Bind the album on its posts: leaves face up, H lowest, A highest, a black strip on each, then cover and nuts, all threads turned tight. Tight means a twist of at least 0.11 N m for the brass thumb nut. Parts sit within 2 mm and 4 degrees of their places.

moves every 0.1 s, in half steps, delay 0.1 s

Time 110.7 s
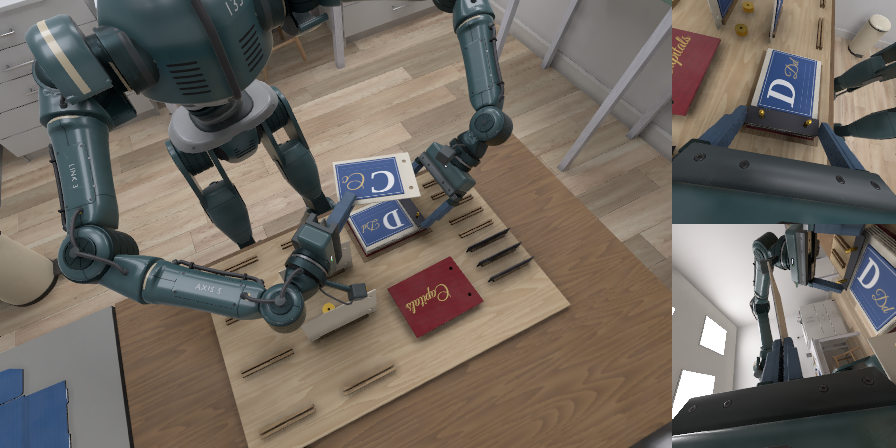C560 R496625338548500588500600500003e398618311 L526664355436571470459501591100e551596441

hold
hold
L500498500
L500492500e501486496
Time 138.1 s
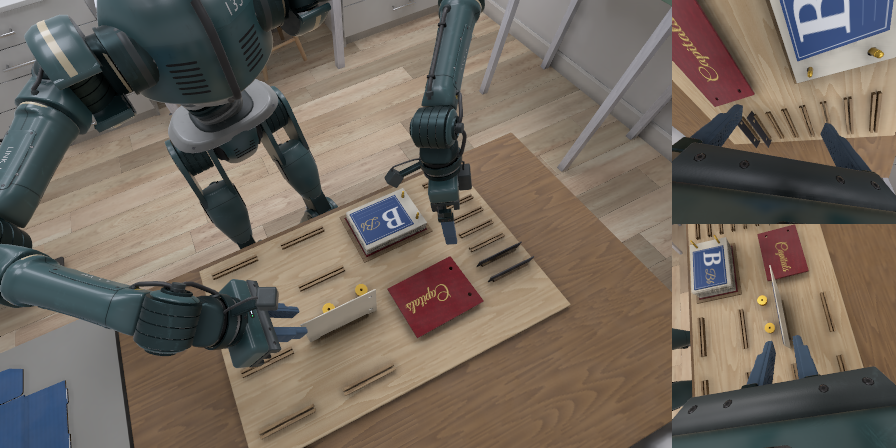C560 R473642289555582519541493409026e373597305 L546657341528593477525516596110e545575421

L583498453486570461500e516532530
L577500456486572461500e516536533
L561504467486568461500
L541512479486564464500
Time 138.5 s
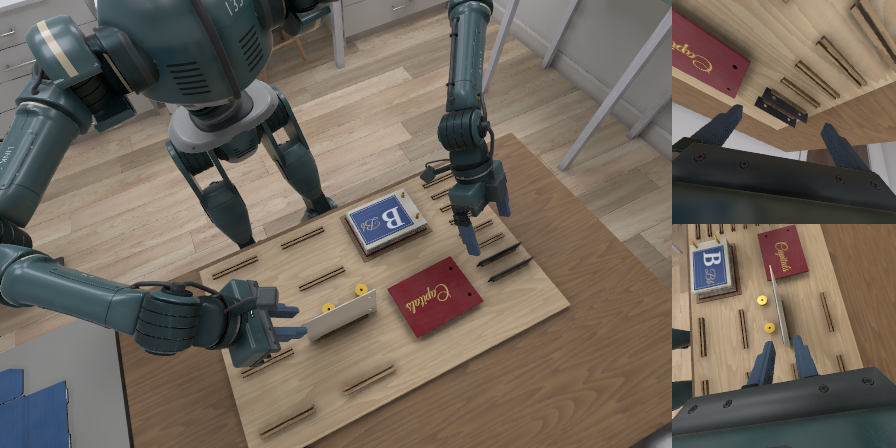C560 R473642289554582519541493409026e373597305 L563657332534581452572510569110e548581427

L518522491488550472500
L507528497492532483500
L500526500496516492500
L500516500
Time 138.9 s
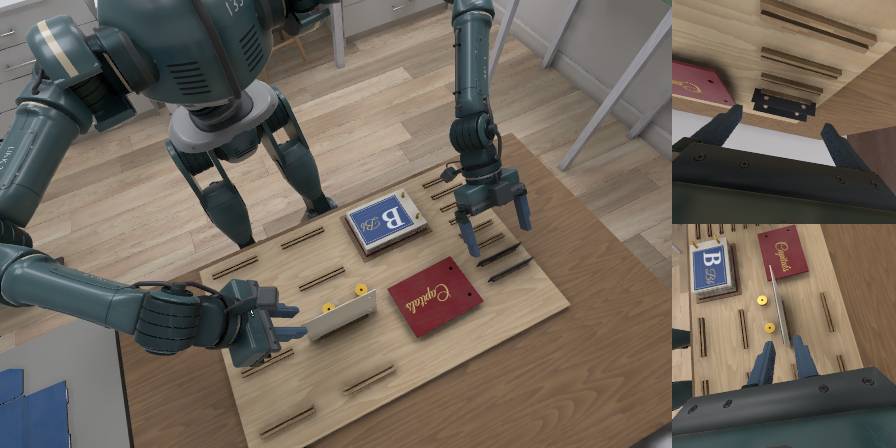C560 R473642289554582519541493409026e373597305 L566662330530571436591500542110e550587432

hold
L500500500500500500500
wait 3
R504504501502500501500 L501506498
R509510501 L501512496
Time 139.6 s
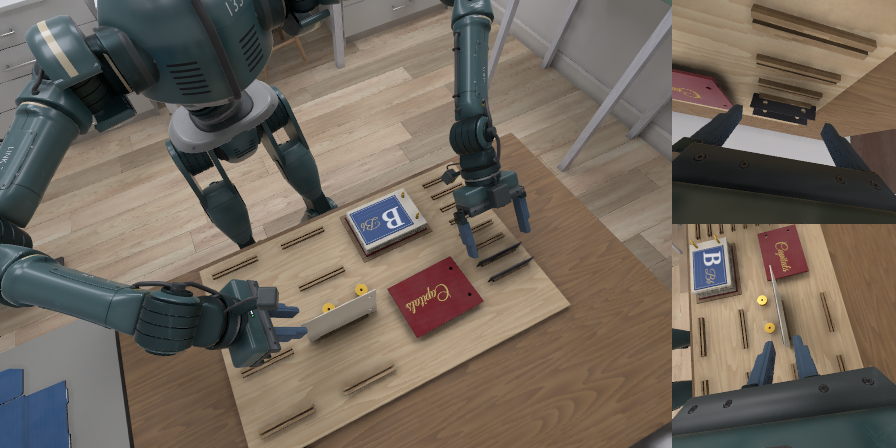C560 R473642289554582519541493409026e373597305 L566663330529570435591500541110e550588432

R516522501503500502500 L504522491
R522532503506502502490 L505528489
R525536505508502503500 L504526491
R524530504506500502500 L502516494
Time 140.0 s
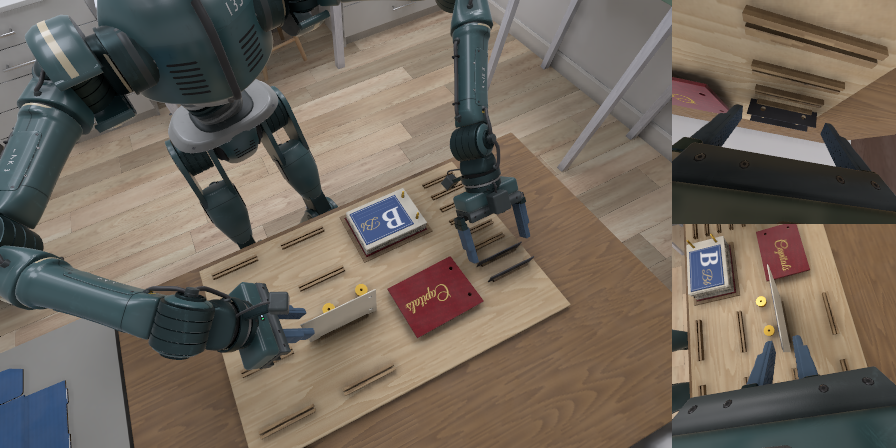C560 R476646290554582521541496409022e377599305 L567667328529571435591500541110e550591430

R516516501
R506508502502500501500
R500502500 L500498500501500498500
hold
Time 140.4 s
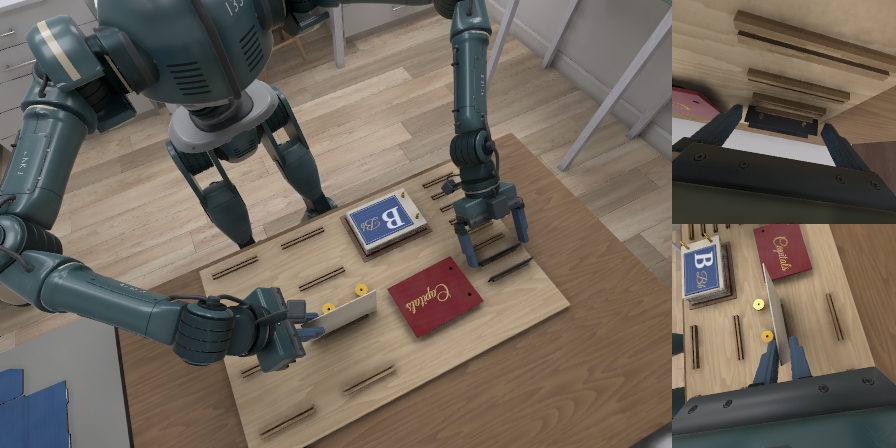C560 R480650290553582523541500409016e381601305 L567669328529571435591500541110e549592429

hold
R500500500500500500484 L500502500500500500484
hold
hold
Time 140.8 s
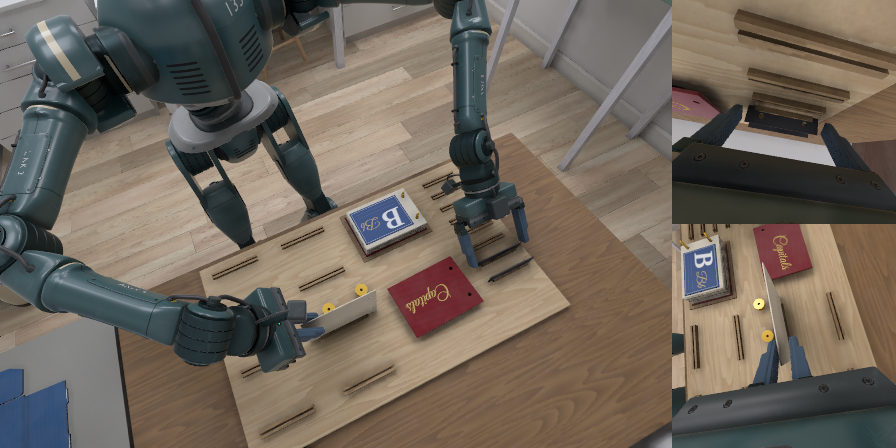C560 R479650290552582523541500409013e381601305 L567669328530571436591499541110e549592429

hold
hold
hold
R501488498e500498500 L500488500500500500494e498486499
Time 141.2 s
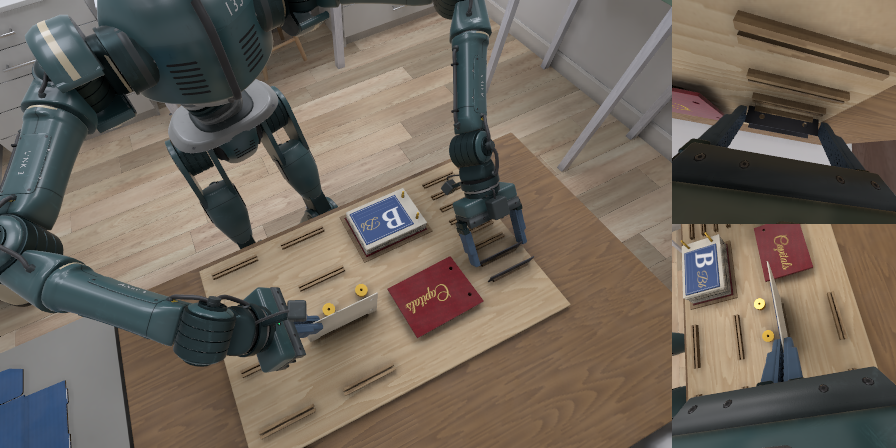C560 R479650290552582524541500409003e381601305 L567669328530571436591499541100e549592429

R501474498e497484498 L500472500e503478502
R501444498 L500448500e503476514
R500418500 L499434502502498504500e503474517
R500402500503500499500 L491446506504490515500
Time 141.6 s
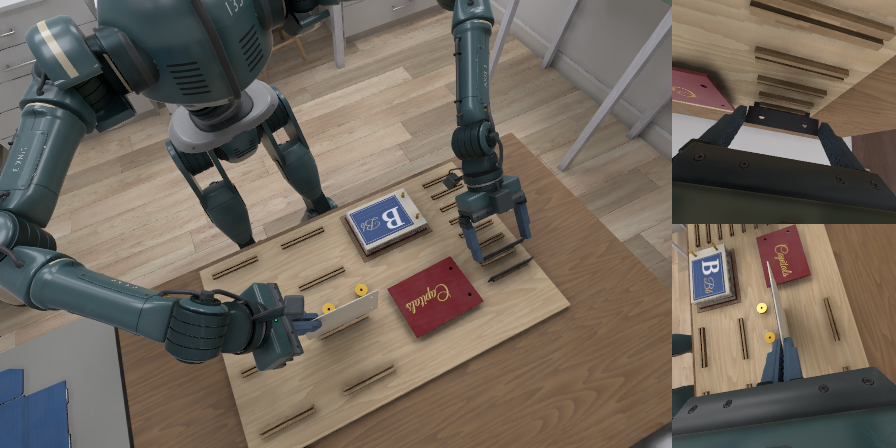C560 R480640290552582523540500409003e381596304 L567660328529571436591500542100e550587431

R500404500509502501500 L483468510510480528500
R502426504524504507500 L473490522517468543500
R507448512541506511500 L459496532521460554500
R511476530555510516500 L448502540523454562500
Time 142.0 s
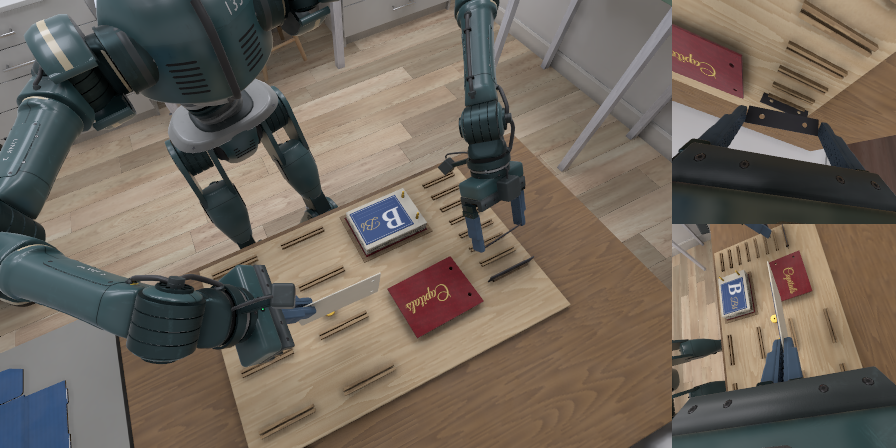C560 R480624291550579535538517409003e386590305 L562656332520584450578518561100e549583431

R518494551565512518500 L447502541522452564500
R523504572571512520500 L447502541525452563500
R528506582572512518500 L447502541525454563500e501504503
R530506586572512518500 L446502540524454565500e502506508
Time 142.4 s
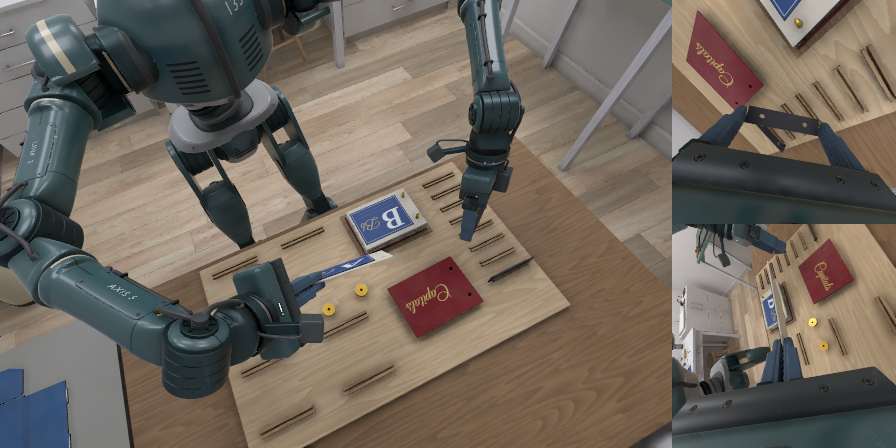C560 R484623302545564563527557423003e394594306 L552656340497594466545532583100e549583431

R532506588572512518500 L447500541522454564500
R533504590572512518500 L446500543524454565500
R531506589571512520500 L447500541525454563500
R529504585567510519500 L447502541523454562500
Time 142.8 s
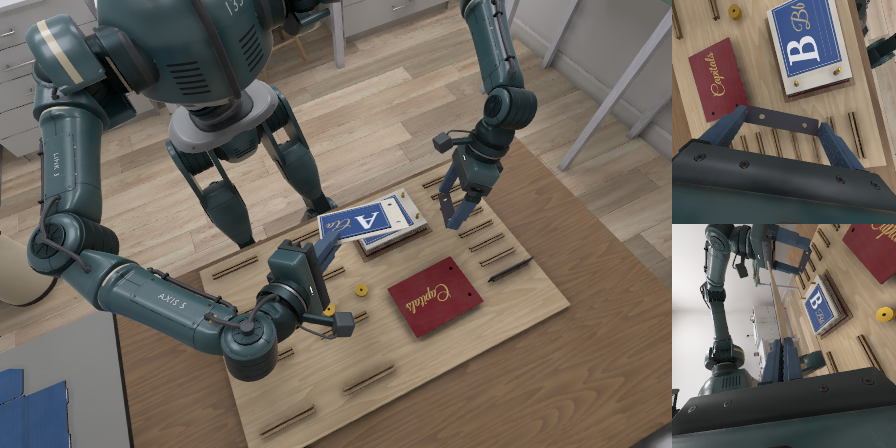C560 R491624323545526586510594467003e399609308 L540656349460588475494524597100e551587435

R528506582559510516500e495556514 L450504541523454559500
R524504567542508509500 L459508535518462551500
R518504548525504505500 L469512525514472539500
R509502526511502502500 L481510514507484522500
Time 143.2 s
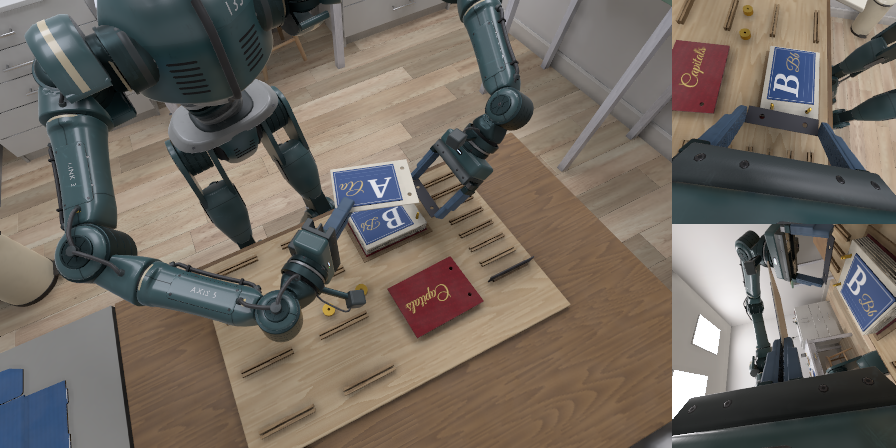C560 R496625336548502588501600497003e398617310 L532657356439575473464505593100e551592441

L492504504503494509500
R499500502 L499500502
hold
hold
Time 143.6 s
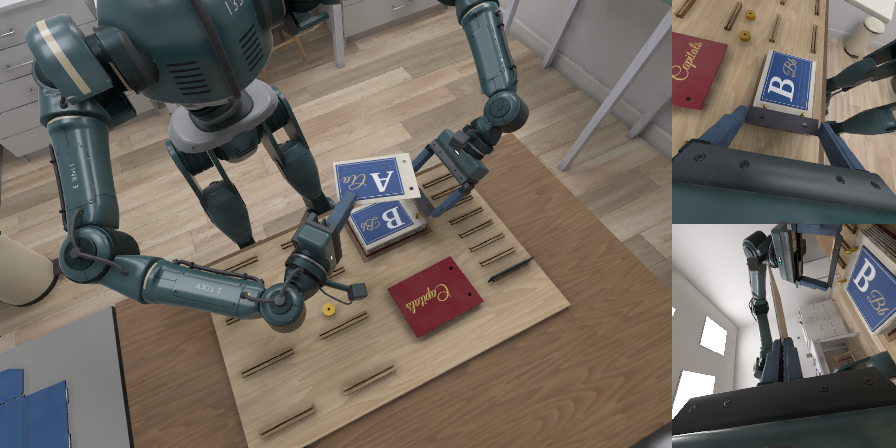C560 R496625338548500588500600500003e398619311 L530658357435571472460500591100e552594443

hold
L493500495
L486500493498500499500
L480502491
L480502491
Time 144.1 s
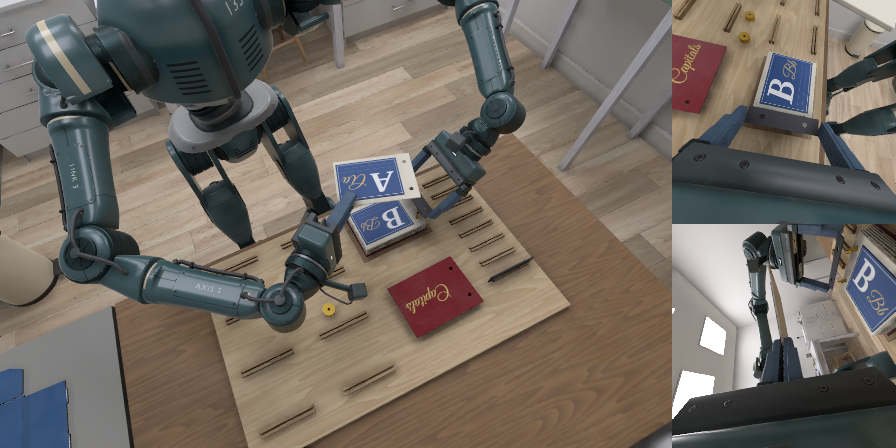C560 R496625338548500588500600500003e398619311 L528658356436571471460500591100e552594443

L486502493e500492493
L492502497
L497506501
L500514500
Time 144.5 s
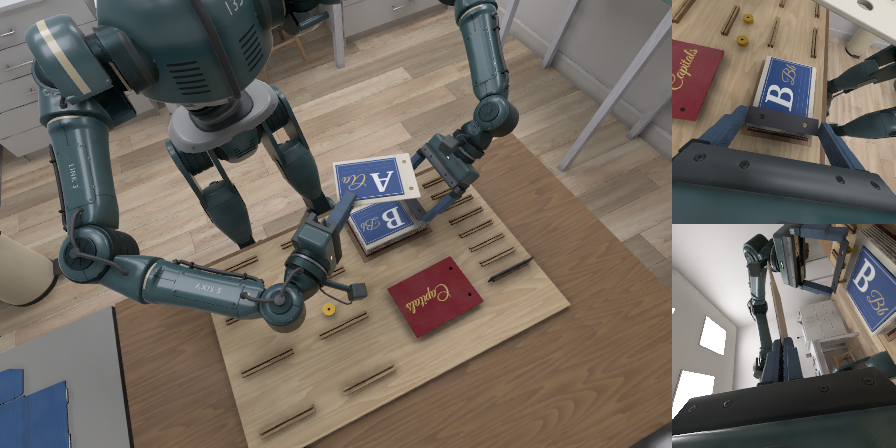C560 R496625338548500588500600499003e398618311 L526658355436571471460501592100e552593442

L501520498
L501522498
L500514500
hold
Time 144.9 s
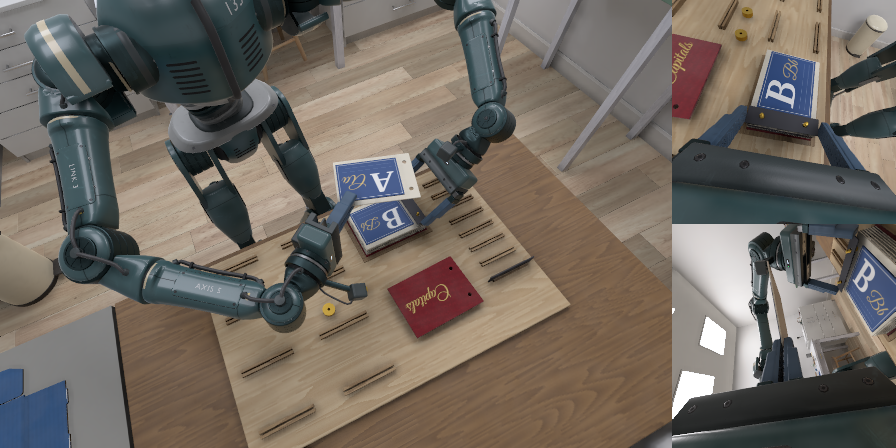C560 R496625338548500588500600499003e398618311 L526662355436571471460501592100e551595441

hold
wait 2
L500500500500500500511
hold
hold
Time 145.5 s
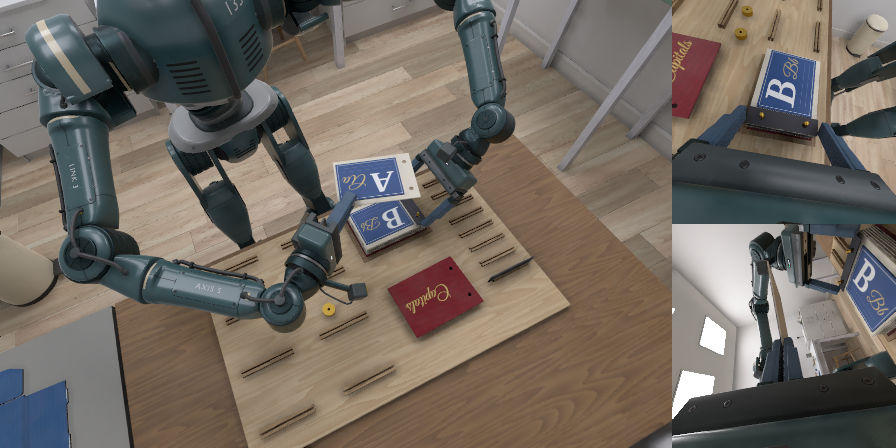C560 R496625338548500588500600499003e398618311 L526662355436571471460501592106e551595441

hold
L500496500
L500490500
L500468500
L500440500
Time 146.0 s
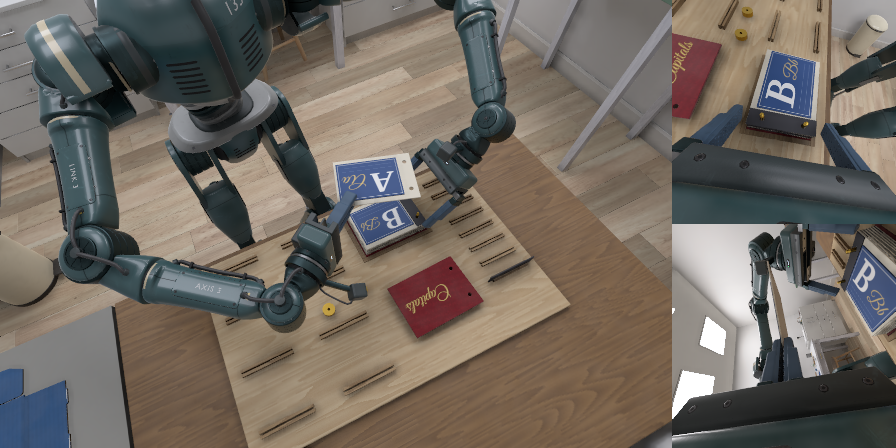C560 R496625338548500588500600499003e398618311 L526661355436571471460501592110e551595441

L501414496501504491500
L502402489506508477500e496436492
L503400485513514460500e489416470
L505404482517522444500
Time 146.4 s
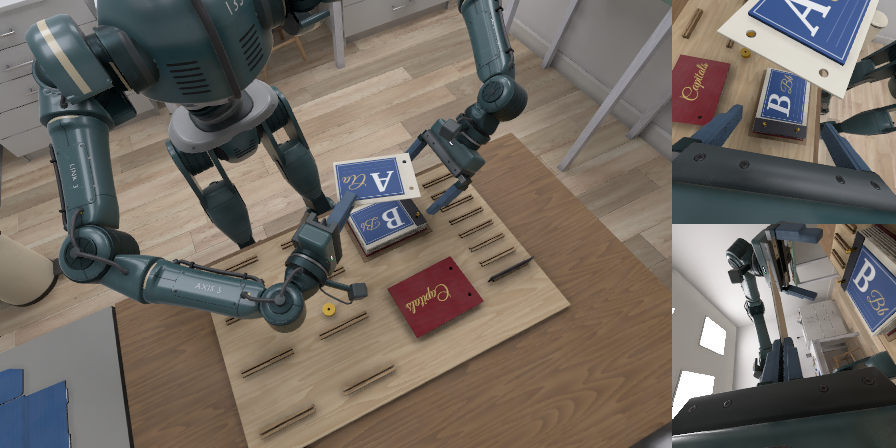C560 R496625338548500588500600499003e398619311 L526646354440576474462502593110e551587442

L505422482519526433500
L505450482520526429500
L505476486519522438500
L504490491513518453500e465450452
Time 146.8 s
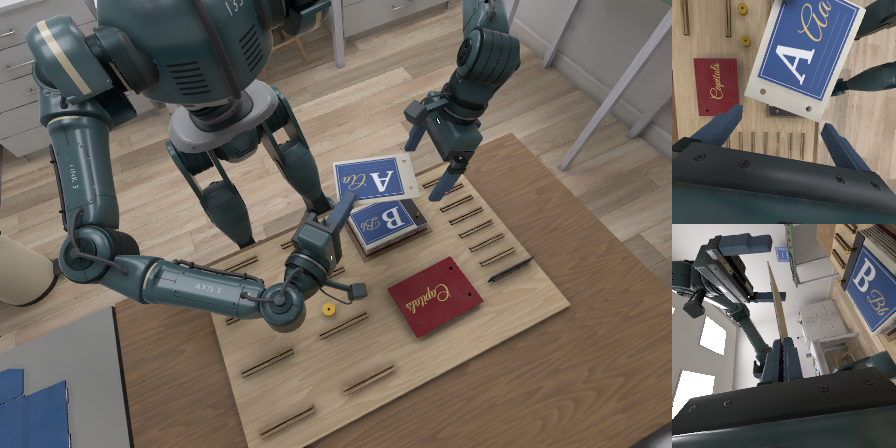C560 R496625338548500588500600499003e398619311 L527629350483598494482503598110e544565427

L502498497508512471500e478470473
hold
hold
L500502500500500500500
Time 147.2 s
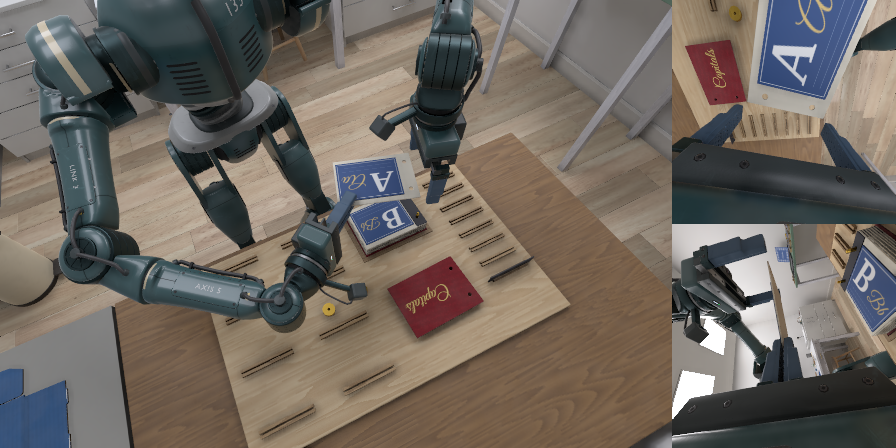C560 R496625338548500588500600500003e398619311 L528628349500600500489500599110e541562423

hold
hold
hold
L493500500
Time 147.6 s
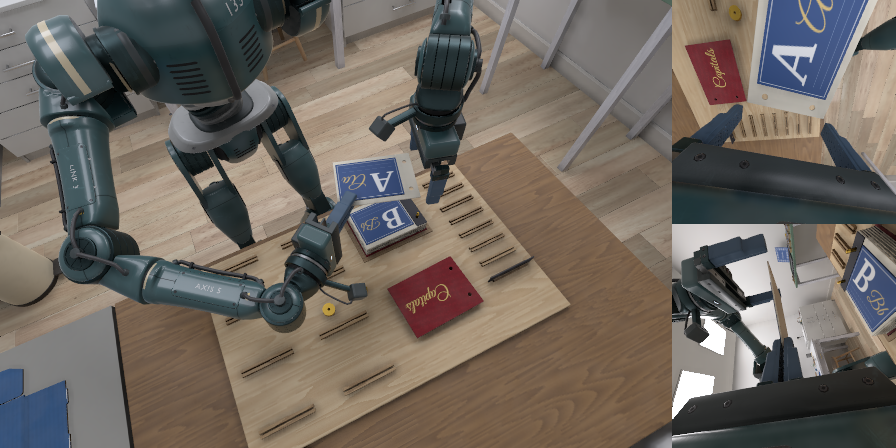C560 R496625338548500588500600499003e398619311 L528628349501600500489500599110e541562423

L486500500
L471500497
L460500494499502502500
L463500494
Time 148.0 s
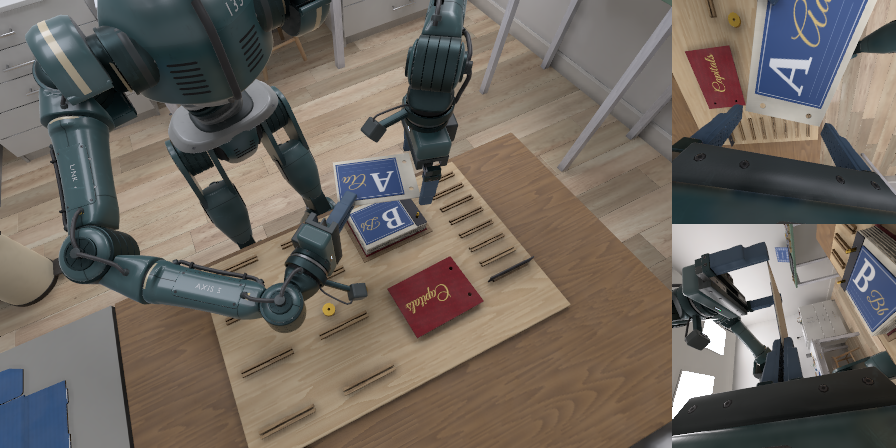C560 R496625338548500588500600499003e398619311 L523629349500600500489500599110e540561422

L475502497
L488502499
hold
hold
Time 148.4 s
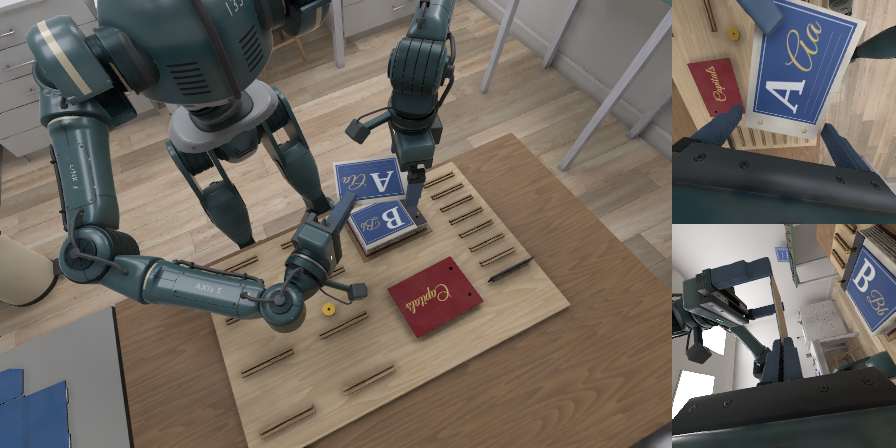C560 R496625338548500588500600499003e398619311 L519629348500600499490501600110e539561421

L500500500500500500484
hold
hold
hold
hold
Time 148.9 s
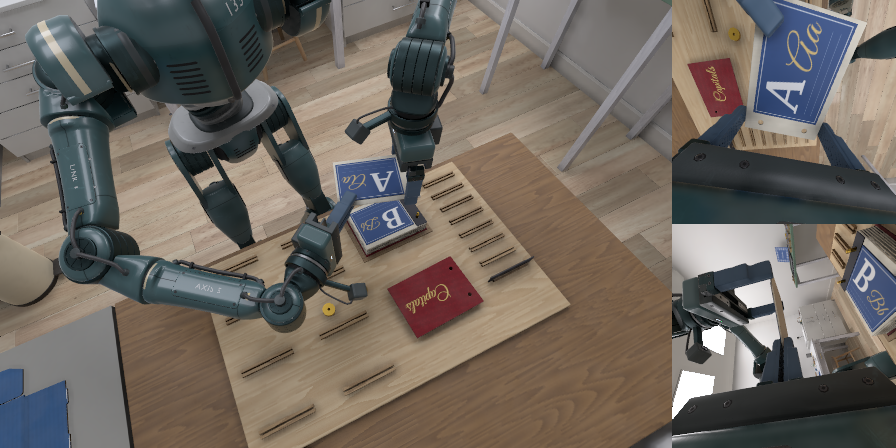C560 R496625338548500588500600499003e398619311 L519629348500600499490501600100e539561421

L500500500500500500494
hold
hold
R500500500500500500523
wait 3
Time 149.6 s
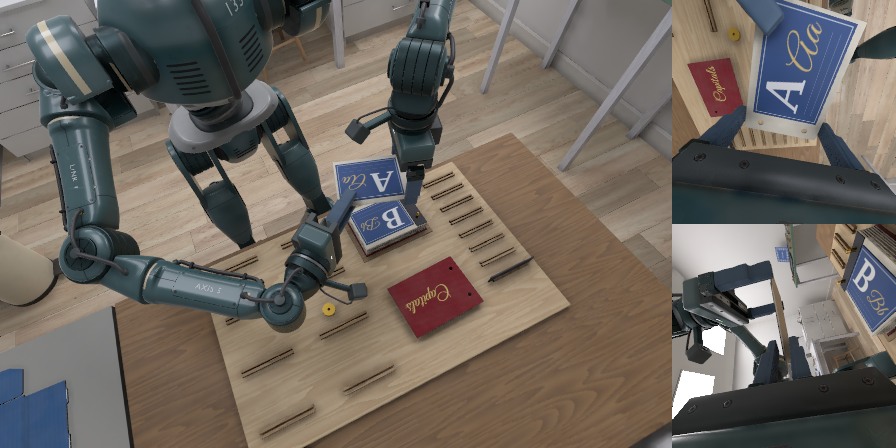C560 R496625338548500588500600499021e398619311 L519629348500600499490501600100e539561421

hold
hold
R496500492
R489500480
R480500462498500499500
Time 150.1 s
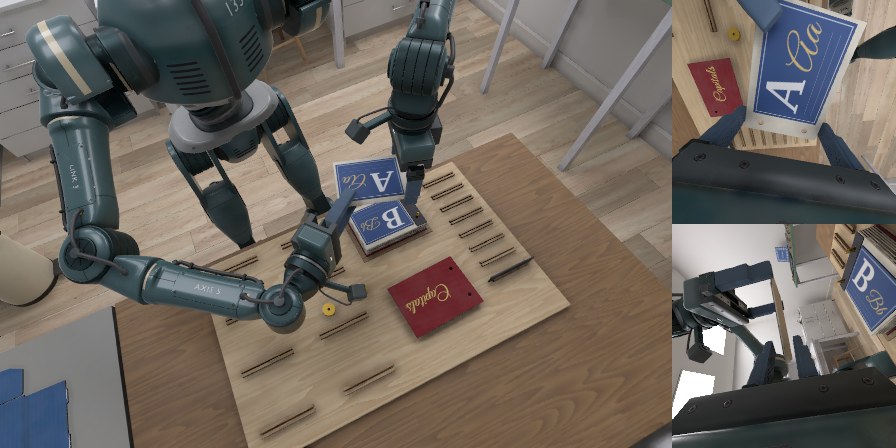C560 R496625337548500588500600499026e398619311 L519629348500600499490501600100e539561421

R470500445495500497500
R469504442481498489516
R476510454458496476500 L501500503500496500500
R482514466436490463500 L501504506500488500500
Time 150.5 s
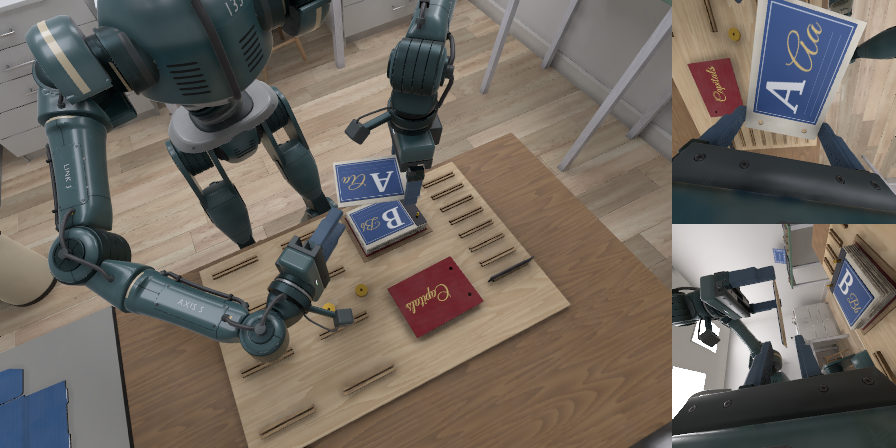C560 R490626327548506588506599490035e396617310 L519629348500600499490501599100e539561421

R481518468420482455500 L502512508500482500500
R479520464414474453500 L500528510500478500500
R480520462412466454500e493450488 L500546510500476500500e503506499
R480522462413456457500 L500560510500476500500
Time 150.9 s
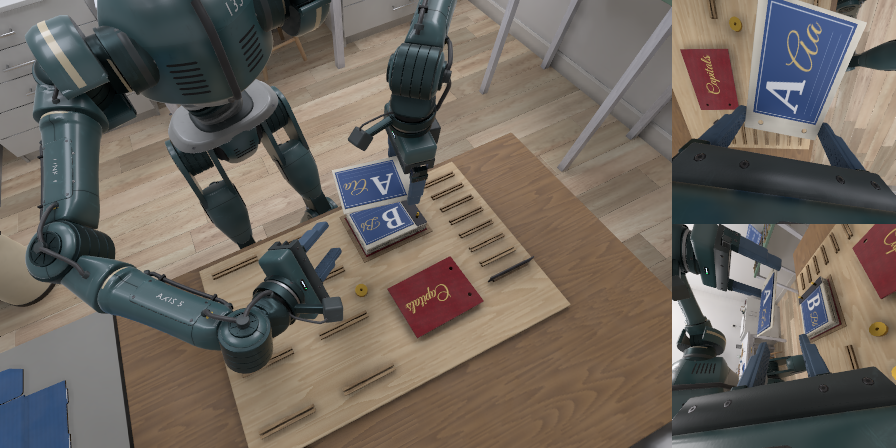C560 R486630319543545578544565438042e394607307 L519634350500600499474501597100e540562421

R479520464415448461500 L500568510501478498500
R479522464419442466500 L502572508501480498500
R480520462423436471500 L501572506500486500500
R480522462425428478500 L502566504500492500500e505526486
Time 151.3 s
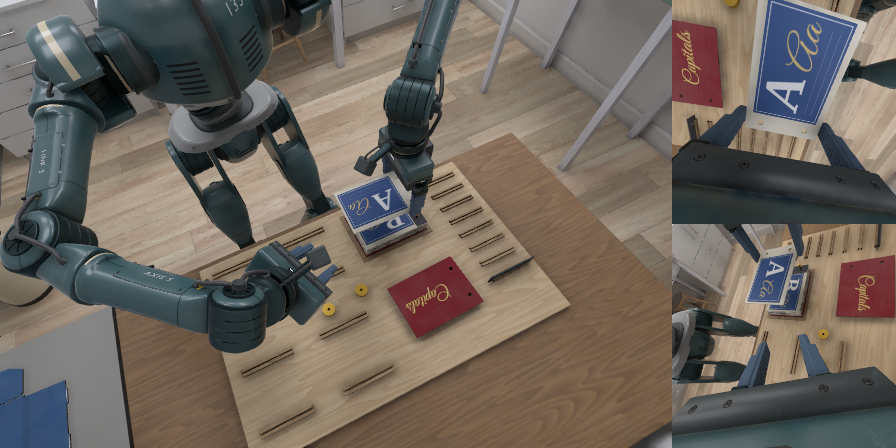C560 R482634312532574559576517437042e394601306 L519647352501600500462500592100e541565420

R479522464428422485500 L501558503500496500500e501522484
R479522464432418492500 L500542500e501516488
R480522462437416500500 L500528500e500512493
R482530466444418508500 L500514500
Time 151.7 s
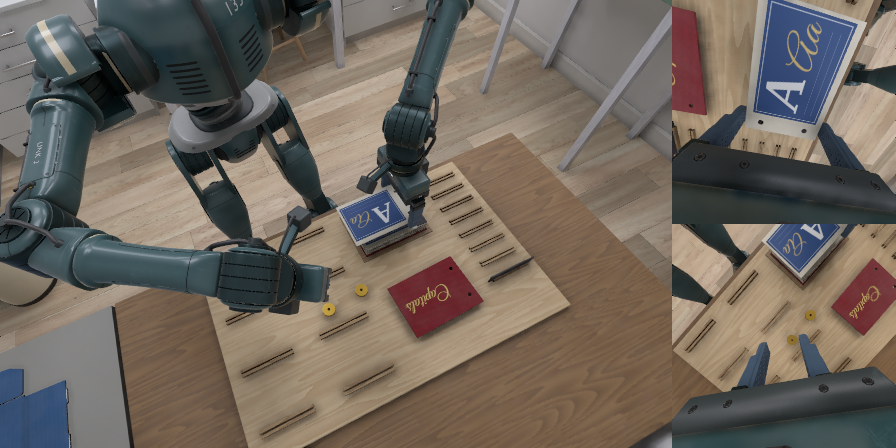C560 R477640303513596524599488496042e397593306 L519658352501600500459500591100e542570417

R483546469452424510500 L500506500
R485558475466442511500
R493562485480466508500
R496550495492484504500
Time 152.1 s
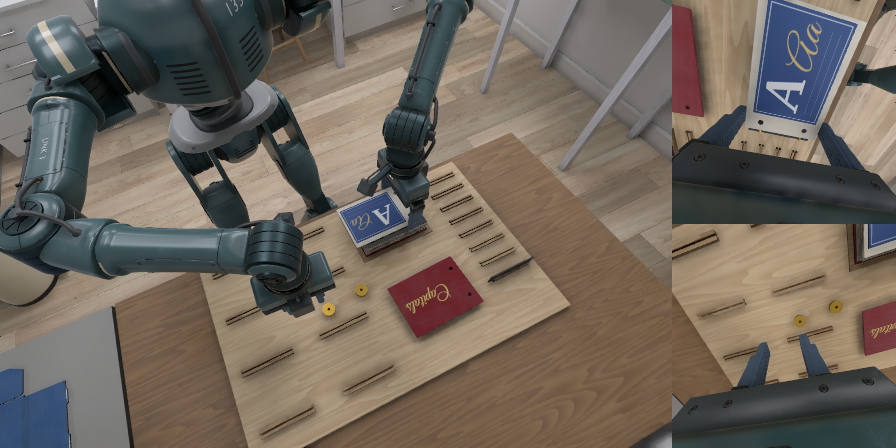C560 R475649299501600502593498538042e399593307 L519659352501600500460500591100e542571416

R498530499
R498514499500500500500
R500506500
hold
